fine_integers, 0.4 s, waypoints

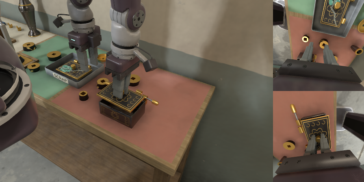R 376 -94 891, -8 6 -99, -98 -20 7, 17. L 392 75 901, 0 0 -100, 98 20 0, 36. Base. Camera 62 -437 1272, 58 52 -63, 68 -73 2
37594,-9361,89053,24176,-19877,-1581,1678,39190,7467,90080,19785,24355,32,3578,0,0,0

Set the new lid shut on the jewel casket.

37705,-9677,88807,24194,-19899,-1671,0,39167,7464,90086,19787,24357,35,3578,2,-4,0
